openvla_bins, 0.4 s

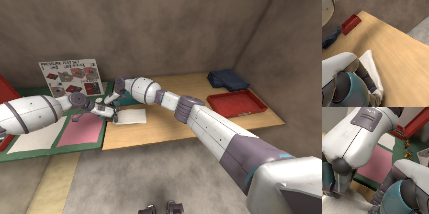R -344 26 832, 0 70 71, -99 8 -8, 0, tips 22 44 154, 25 65 155, 9 56 79. L -342 98 775, 1 57 82, -99 10 -6, 0, tips 21 -56 152, 23 -78 154, 9 -55 79. Base. Camera 698, 0 -64 -77

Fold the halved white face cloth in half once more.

132 124 123 128 128 128 0 128 128 128 128 128 128 128 128 128 133 124 124 128 128 128 0 128 128 128 128 128 128 128 128 128 128 128 128
